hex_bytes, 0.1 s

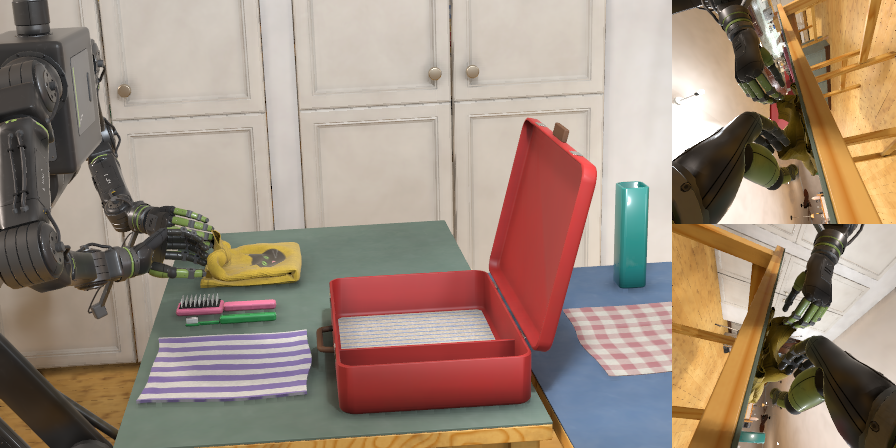R -293 625 1931, 96 27 8, -1 -25 97, 30, tips 15 24 124, 21 69 125, 4 69 125, -13 70 122, -28 72 109. L -298 625 2094, 97 26 0, -7 24 97, 30, tips 15 -24 124, 21 -69 125, 4 -69 125, -12 -70 121, -28 -72 109. Base. Camera 672, -1 28 96, 100 5 0

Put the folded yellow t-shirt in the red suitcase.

7EF7C97D481184C807B078008008008008008008008008008008008008008008007EC83C7D97EF847802AEA800800800800800800800800800800800800800800800800800800
